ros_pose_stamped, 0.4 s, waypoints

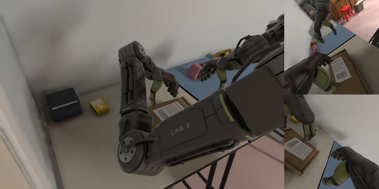R 389 -21 163, 10 -1 -100, 99 -5 10, 75, tips 15 2 124, 21 92 125, 4 92 125, -13 93 122, -27 93 108. L 441 157 142, 0 -2 -100, 0 100 -2, 74, tips 15 -2 124, 21 -91 126, 4 -91 125, -13 -91 122, -28 -93 108. Base. Camera -68 534 616, 71 -40 -59, -51 -86 -3
right_pose: {position: {x: 0.3892, y: -0.0205, z: 0.1627}, orientation: {x: 0.723, y: 0.689, z: 0.031, w: 0.037}}
right_gripper: {position: 0.0752}
right_thumb: {thumb_x: 0.0148, thumb_y: 0.0016, thumb_z: 0.1240}
right_index: {index_x: 0.0210, index_y: 0.0919, index_z: 0.1254}
right_middle: {middle_x: 0.0041, middle_y: 0.0918, middle_z: 0.1252}
right_ring: {ring_x: -0.0127, ring_y: 0.0925, ring_z: 0.1217}
right_little: {little_x: -0.0270, little_y: 0.0926, little_z: 0.1080}
left_pose: {position: {x: 0.4414, y: 0.1574, z: 0.1424}, orientation: {x: -0.002, y: 1.000, z: -0.012, w: 0.002}}
left_gripper: {position: 0.0741}
left_thumb: {thumb_x: 0.0150, thumb_y: -0.0022, thumb_z: 0.1241}
left_index: {index_x: 0.0212, index_y: -0.0913, index_z: 0.1256}
left_middle: {middle_x: 0.0044, middle_y: -0.0913, middle_z: 0.1254}
left_ring: {ring_x: -0.0129, ring_y: -0.0913, ring_z: 0.1219}
left_little: {little_x: -0.0279, little_y: -0.0928, little_z: 0.1079}
base: {forward: 0.0000, left: 0.0000, turn_left: 0.000}

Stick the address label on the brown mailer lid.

right_pose: {position: {x: 0.3885, y: -0.0194, z: 0.1629}, orientation: {x: 0.723, y: 0.689, z: 0.031, w: 0.037}}
right_gripper: {position: 0.0753}
right_thumb: {thumb_x: 0.0149, thumb_y: 0.0017, thumb_z: 0.1241}
right_index: {index_x: 0.0210, index_y: 0.0921, index_z: 0.1254}
right_middle: {middle_x: 0.0035, middle_y: 0.0918, middle_z: 0.1252}
right_ring: {ring_x: -0.0128, ring_y: 0.0928, ring_z: 0.1217}
right_little: {little_x: -0.0275, little_y: 0.0936, little_z: 0.1073}
left_pose: {position: {x: 0.4387, y: 0.1777, z: 0.1747}, orientation: {x: -0.039, y: 0.999, z: -0.014, w: 0.003}}
left_gripper: {position: 0.0745}
left_thumb: {thumb_x: 0.0151, thumb_y: -0.0020, thumb_z: 0.1240}
left_index: {index_x: 0.0212, index_y: -0.0916, index_z: 0.1256}
left_middle: {middle_x: 0.0044, middle_y: -0.0916, middle_z: 0.1254}
left_ring: {ring_x: -0.0128, ring_y: -0.0916, ring_z: 0.1219}
left_little: {little_x: -0.0279, little_y: -0.0928, little_z: 0.1081}
